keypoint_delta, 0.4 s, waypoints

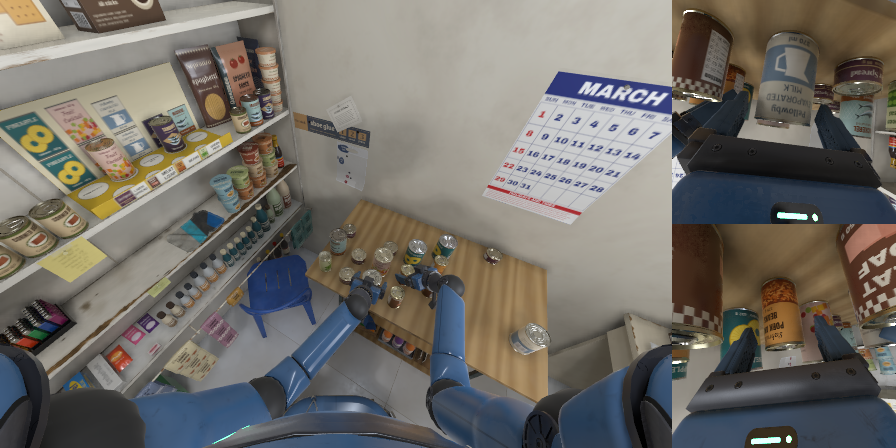R 285 831 470, -30 72 62, -90 0 -44, 81. L 134 817 429, 35 62 71, -90 0 44, 94. Base. Head 0 49. Camera 903, 0 75 66, 100 0 0

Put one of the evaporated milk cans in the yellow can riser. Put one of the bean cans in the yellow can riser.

R498500500 L500500500 B500500500
